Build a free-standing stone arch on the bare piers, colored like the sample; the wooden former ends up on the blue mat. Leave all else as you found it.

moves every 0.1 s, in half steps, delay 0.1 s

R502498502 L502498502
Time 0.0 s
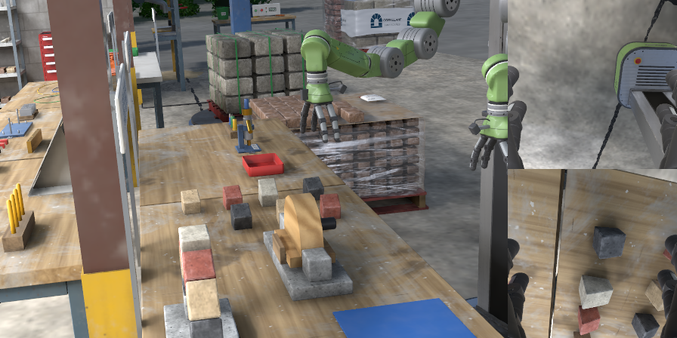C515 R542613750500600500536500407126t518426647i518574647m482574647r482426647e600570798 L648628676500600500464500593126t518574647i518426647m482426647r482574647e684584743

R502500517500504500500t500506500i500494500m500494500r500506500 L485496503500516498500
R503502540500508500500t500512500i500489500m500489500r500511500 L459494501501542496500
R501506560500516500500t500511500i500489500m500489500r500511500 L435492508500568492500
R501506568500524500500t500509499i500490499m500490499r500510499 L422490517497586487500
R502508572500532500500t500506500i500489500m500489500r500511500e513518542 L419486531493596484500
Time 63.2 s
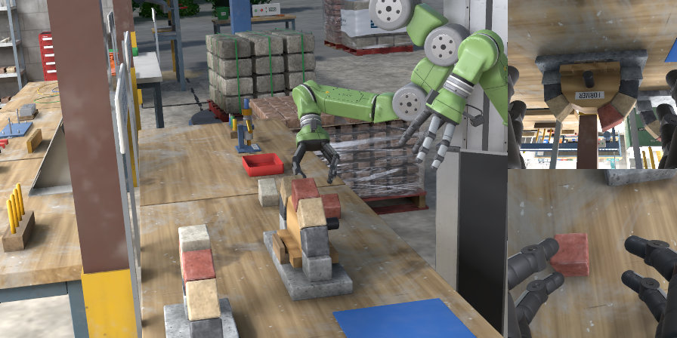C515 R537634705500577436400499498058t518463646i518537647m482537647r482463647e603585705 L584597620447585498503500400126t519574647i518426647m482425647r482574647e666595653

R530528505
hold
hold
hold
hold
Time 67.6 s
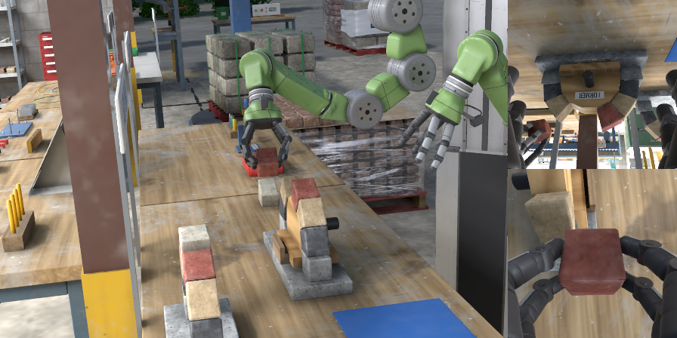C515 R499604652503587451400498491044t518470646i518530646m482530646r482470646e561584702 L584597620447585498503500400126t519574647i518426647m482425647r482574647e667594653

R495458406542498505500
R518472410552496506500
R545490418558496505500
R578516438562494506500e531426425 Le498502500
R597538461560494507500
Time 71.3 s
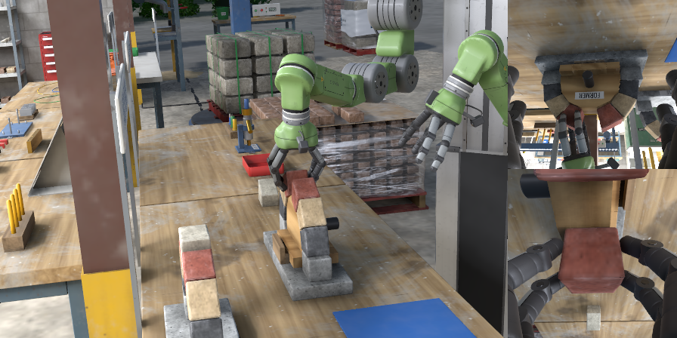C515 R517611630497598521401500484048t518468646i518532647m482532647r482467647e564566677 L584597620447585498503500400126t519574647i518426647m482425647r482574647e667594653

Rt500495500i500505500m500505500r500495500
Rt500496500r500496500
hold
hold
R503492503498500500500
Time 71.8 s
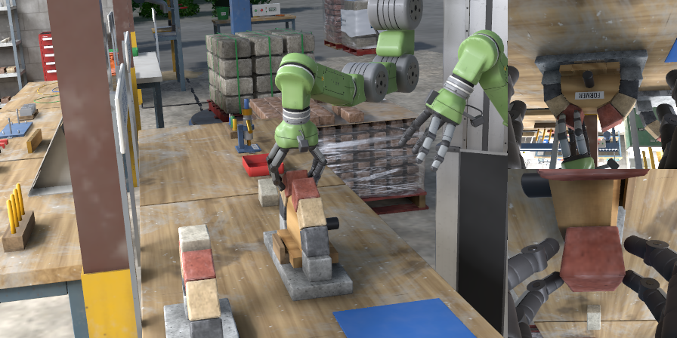C515 R517611630497598521401500484057t518463646i518537647m482537647r482463647e565565677 L584597620447585498503500400126t519574647i518426647m482425647r482574647e667594653

R505480507494500499500
R504470517490500498500
R502466529486502499500
R499468541482502498500e511492543 Le498502500
R493472548480500496500e510500547
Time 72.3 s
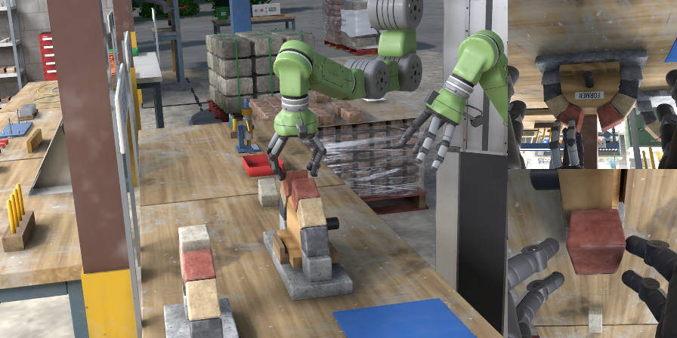C515 R517605633498599513401500485058t518463646i518537647m482537647r482463647e566564681 L584597620447585498503500400126t519574647i518426647m482425647r482574647e667594653

R485478564475500494500e510516556
R473482590467500492500
R465488609459502493500
R462494614457502492500
R463504610459502491500
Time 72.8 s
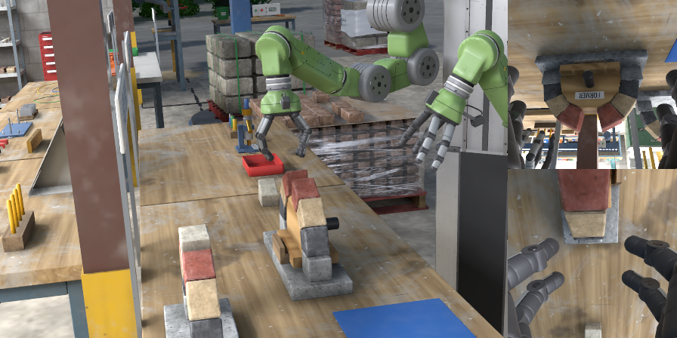C515 R511601654503598483401501486058t518463646i518537647m482537647r482463647e570569698 L584597620447585498503500400126t519574647i518426647m482425647r482574647e666595652

R463510598465500492500
R463518600468502495500
R460524612468502495500
R461532625470502495500
R462538633476502497500e471490545
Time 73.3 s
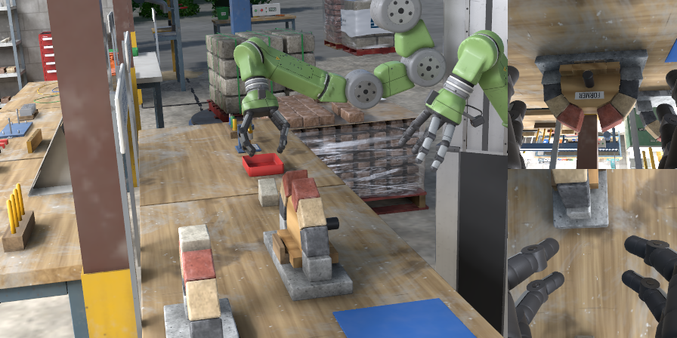C515 R500606685509586449401503486058t518463646i518537647m482537647r482463647e567575713 L584597620447585498503500400126t519574647i518426647m482425647r482574647e666595652

R466544634482502498500e467484546
R473544629485502501500
R483548621489502502500
R491548613494502501500
R498550606496502501500
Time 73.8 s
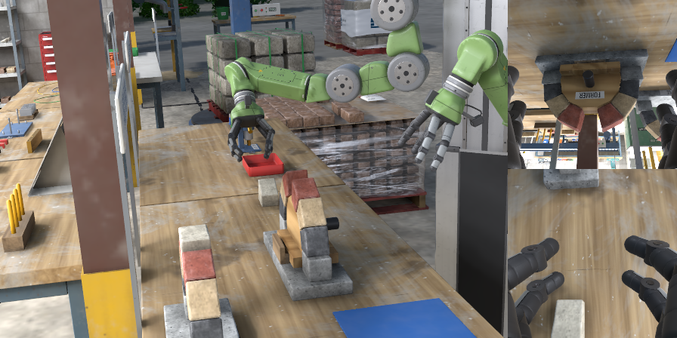C515 R493616714509578438401501487058t518463646i518537647m482537647r482463647e560573724 L584597620447585498503500400126t519574647i518426647m482425647r482574647e666594653

R508552602496502501500
R515554596494502501500
R520552584492500500500
R525550571494500501500
R532550558494500499500
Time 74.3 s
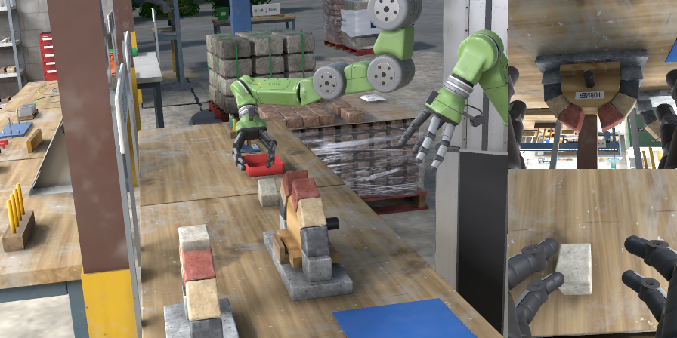C515 R495630739508572431401500488058t518463646i518537647m482537647r482463647e553573737 L584597620447585498503500400126t519574647i518426647m482425647r482574647e666594653

R534550541496500499500
R531546519
R522534503
hold
hold
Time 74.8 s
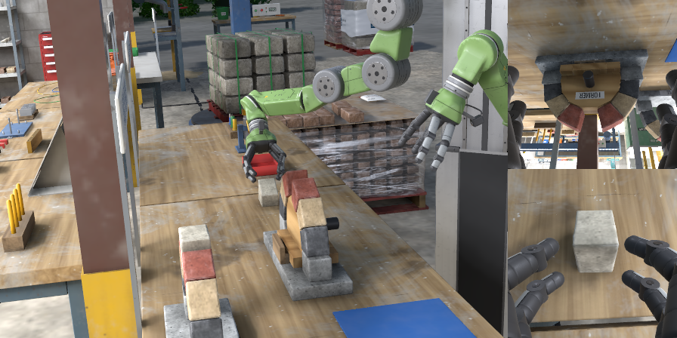C515 R502641746508570429401500488058t518463646i518537647m482537647r482463647e554576743 L584597620447585498503500400126t519574647i518426647m482425647r482574647e666594653

hold
R502500498
R500508490
R498522473
R499532461
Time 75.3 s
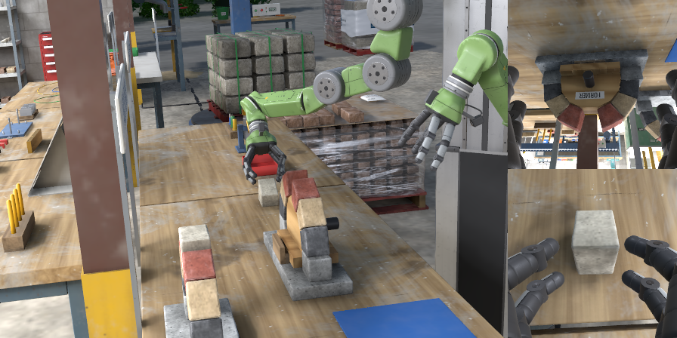C515 R501642744509570430401500488058t518463646i518537647m482537647r482463647e554577742 L584597620447585498503500400126t519574647i518426647m482425647r482574647e666594653

R501536457
R504532464
R506522475
R505512487
hold
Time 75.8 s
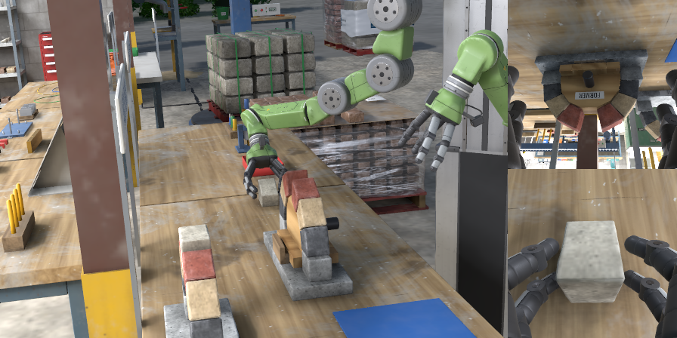C515 R502651735509571430401500488058t518463646i518537647m482537647r482463647e557584737 L584597620447585498503500400126t519574647i518426647m482425647r482574647e666594653

hold
hold
Rt500505500i500495500m500495500r500505500
R502500498502502500500
Rt500505500i500495500m500495500r500505500
Rt500505500i500495500m500495500r500505500
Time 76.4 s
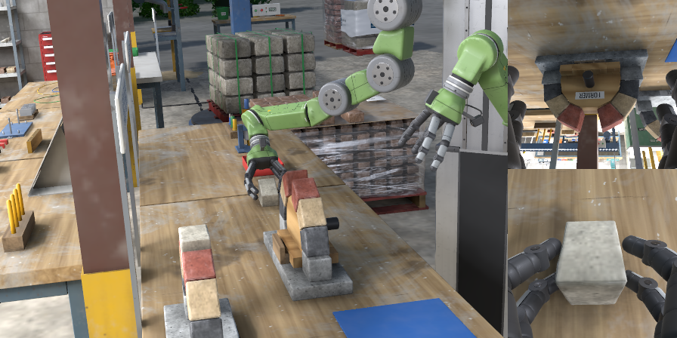C515 R502651735508571430401500488051t518466646i518534647m482534647r482466647e557585737 L584597620447585498503500400126t519574647i518426647m482425647r482574647e666594653

Rt500506499i500491498m500491498r500509498
Rt500519495i500471491m500472491r500529491
Rt500531488i500456480m500457480r500544480
Rt500529489i500458481m500459482r500542481
R501488496500494500500t500524491i500464485m500465486r500535485
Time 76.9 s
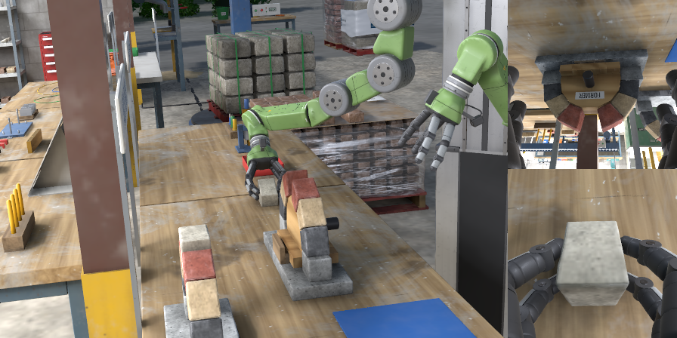C515 R502651735508571430401500489043t518470646i518530646m482530646r482470646e557585736 L584597620447585498503500400126t519574647i518426647m482425647r482574647e666594653

R499474485500484500500t500521493i500468488m500468489r500532488
R494458472505470503500t500519494i500470490m500471490r500529490
R491446457513458505500t500518495i500472491m500472491r500528491
R492440445519450508500i500473491m500473491r500527491
R494440437518448510500t500517495m500474492r500526491
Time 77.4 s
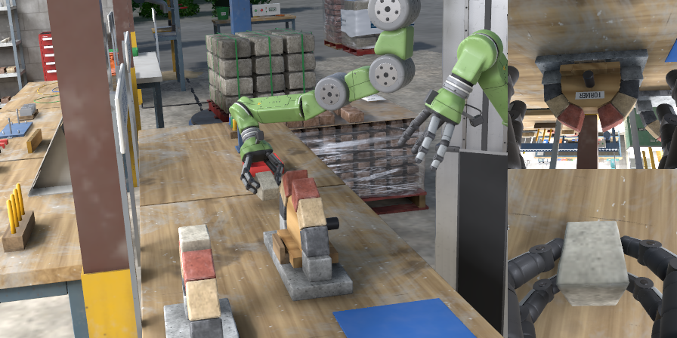C515 R500643729522576439406499465044t518470646i518530646m482530646r482470646e554580733 L584597620447585498503500400126t519574647i518426647m482425647r482574647e666594653

R497442434519448515500i500474491
R499442434518450519500r500525492
R504440429517450524500t500517495i500474492m500475492
R505436423518446529500
R507430413521440535500
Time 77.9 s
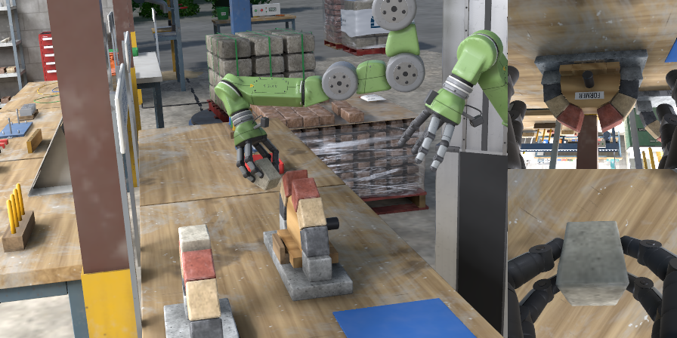C515 R500629711530589467432495426044t518470646i518530646m482530646r482470646e556570720 L584597620447585498503500400126t519574647i518426647m482425647r482574647e666594653

R510424402523434544500e559500450
R516420393522428548500
R521420390522426548500
R521422388518426547500
R524426386515422544500
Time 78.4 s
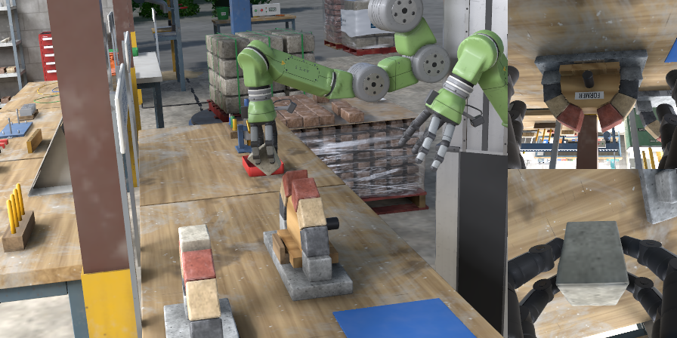C515 R502610685500600498492498400044t518470646i518530646m482530646r482470646e571570708 L584597620447585498503500400126t519574647i518426647m482425647r482574647e666595652

R526428387510420537500
R528432387506418530500
R529438390499416522500
R528446396493418515500
R527456408488424508500
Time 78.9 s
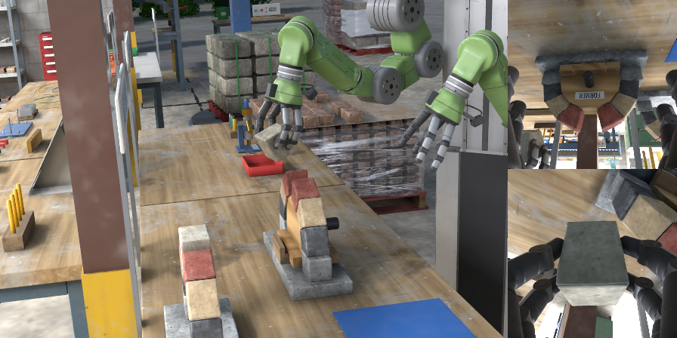C515 R508593655473596493560511421044t518470646i518530646m482530646r482470646e577572702 L584597620447585498503500400126t519574647i518426647m482425647r482574647e666595652

R524466421485432503500
R522474429482436500500
R522482429478434497500
R524492432474434496500
R522502439474438496500
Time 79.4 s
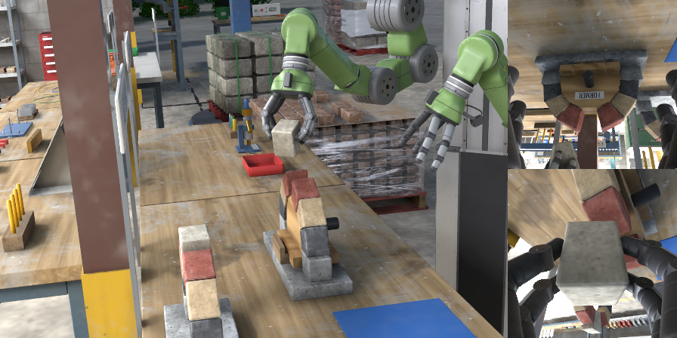C515 R514587633485592464595505471044t518470646i518530646m482530646r482470646e574571698 L584597620447585498503500400126t519574647i518426647m482425647r482574647e666595652

R518516449476444497500
R516528458478450497500
R513538470484464496500
R510546484492480498500
R508540494496492499500
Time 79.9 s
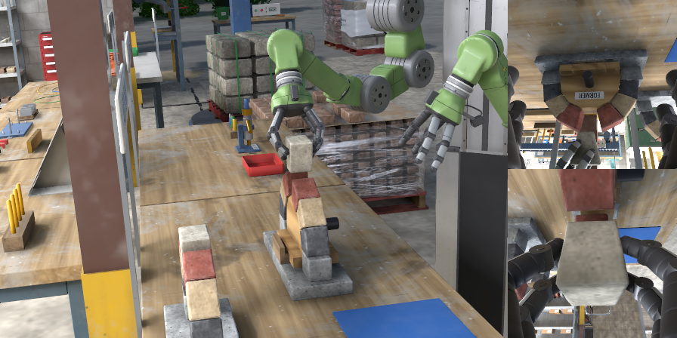C515 R519594620506585448599501513044t518470646i518530646m482530646r482470646e569576695 L584597620447585498503500400126t519574647i518426647m482425647r482574647e666595652

R504520499
hold
hold
hold
hold
R500508500
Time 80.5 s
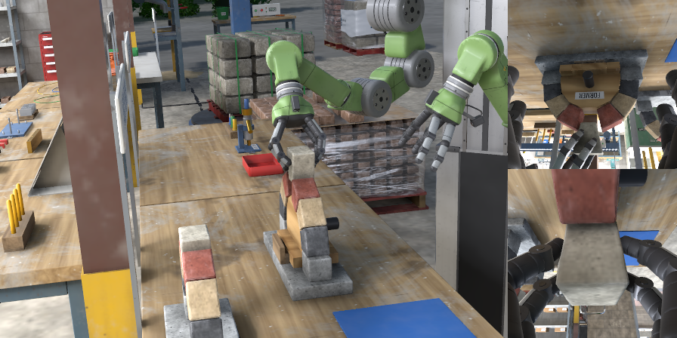C515 R519598620508584447599501515044t518470646i518530646m482530646r482470646e570578696 L584597620447585498503500400126t519574647i518426647m482425647r482574647e666595652

R496522499
R498526500
R500524502
R503516503
R503510503e502512500
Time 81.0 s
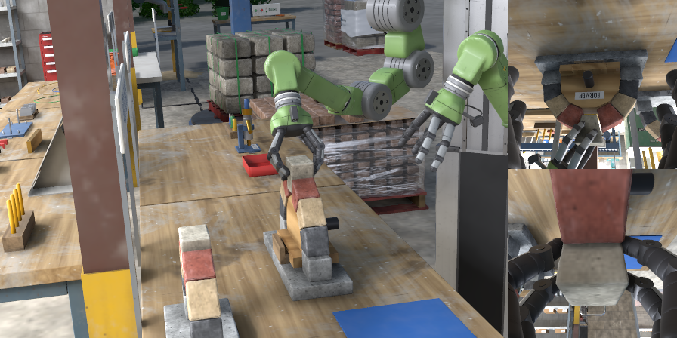C515 R518604619508584447599501515044t518470646i518530646m482530646r482470646e570581696 L584597620447585498503500400126t519574647i518426647m482425647r482574647e666595652

R503502503e498508498
Re498504498
hold
R502498502
Rt500513497i500480495m500481495r500519495 Lt500497500i500503500m500503500r500497500
R502498502t500504499i500493499m500493499r500507499 L497500503t500491500i500509500m500509500r500492500
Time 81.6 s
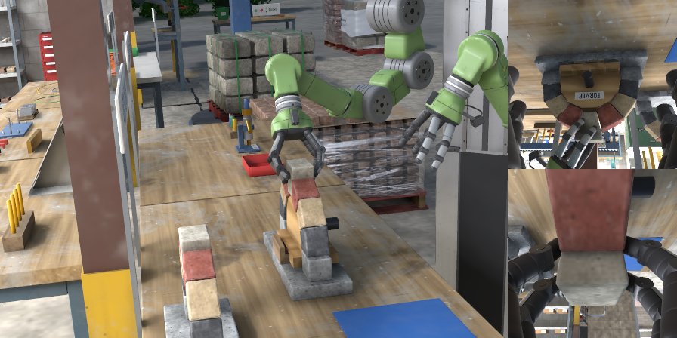C515 R518605619508584447599501515044t518470646i518530646m482530646r482470646e570582696 L584597620447585498503500400126t519574647i518426647m482425647r482574647e666595652

Rt500499500i500501500m500501500r500499500 L493504505498500498500t500488500i500511500m500512500r500489500
Rt500499500i500501500m500501500r500499500 L489504504t500489500i500510499m500510499r500490499
Rt500499500i500501500m500501500r500499500 L489504502498498498500t500493500i500510499m500510499r500490499
Rt500498500i500502500m500502500r500498500 L491506502t500495500i500511500m500510500r500489500
R503496503t500494500i500506500m500505500r500494500 L491506502498498500500t500495500i500512500m500512500r500488500
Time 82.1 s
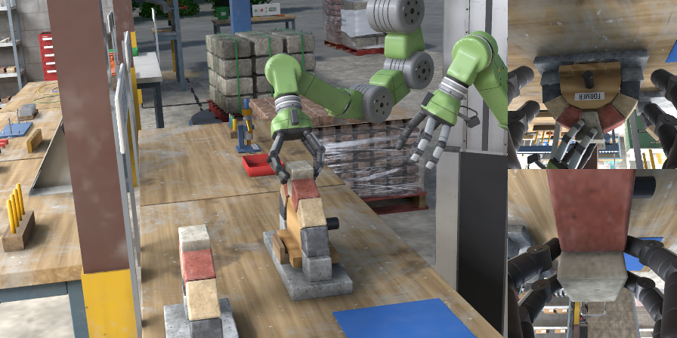C515 R518605619508584447599501515048t518468646i518532647m482533647r482468647e570582696 L582598620449586497504499400103t519559647i518441647m482441647r482559647e664595652

R504486511t500489500i500511500m500511500r500489500 L491504502t500494500i500512500m500512500r500488500
R501474523500498500500t500485500i500515500m500515500r500485500 L489504502498500498500t500493500i500511500m500511500r500488500
R500462535t500485500i500515500m500516500r500485500 L489504504498500498500t500492500i500512500m500512500r500488500
R502458546502496500500 L483508504497498497500t500492500i500512500m500512500r500488500
R500458555502492502500 L445532508487492485500t500491500i500512500m500512500r500488500
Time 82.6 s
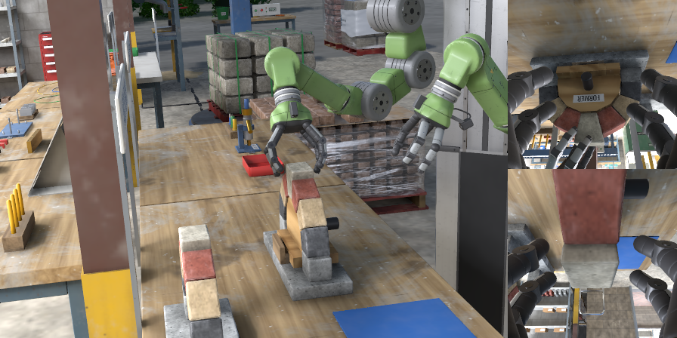C515 R518601623508584447599501516080t518451647i518548647m482548647r482453647e570581698 L579600621450587496504498400075t519550647i518458647m482458647r482541647e662596651

R495460560500490502500m500502500 L403556513478488472500t500491500i500505500m500505500r500495500
R486468562500488502500 L383562517475486468500t500490500i500505500m500505500r500495500
R474474562499486506500e487484513 L383560519476486470500t500488500e436488504
R460480559498484510500e477490509 L383558519476486470500t500496499i500509498m500509498r500491498
R450484556499480514500 L385554519476486470500t500486496i500524493m500525493r500476493
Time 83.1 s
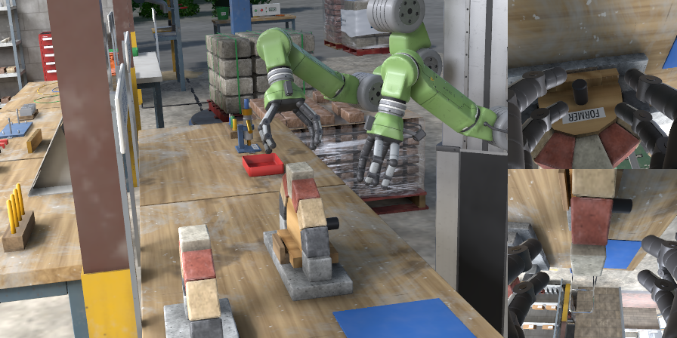C515 R515591639510584447597504525089t518447647i518552647m482553647r482448647e570576702 L556613623471593477512480403049t519534647i518470647m482469647r482530647e641592650

R431494552501476513500e449474501 L406546516483490478500t500498500i500501500m500501500r500499500
R411502549504474509500 L437538508490494490500t500499501i500492502m500492502r500508502
R405516546510474500500 L471524502
R417526543516474491500 Li500494501m500494501
R441530542516478491500 L504500499
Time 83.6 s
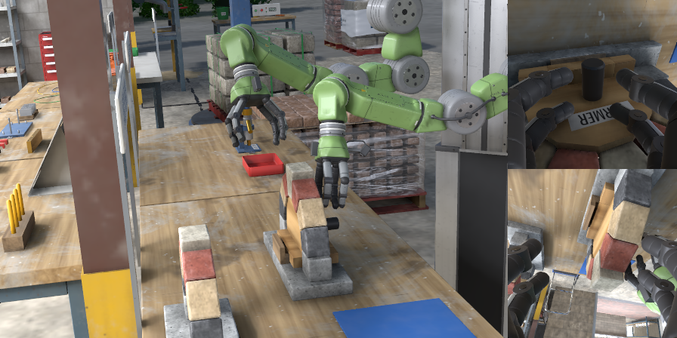C515 R495592652515586451589510545089t518447647i518552647m482553647r482448647e555567702 L535625625490593464514465407039t519529646i518473646m482473646r482527646e618582653

R465532545512484494500
R489534547509488498500
R502532544506492501500
R506520526
hold
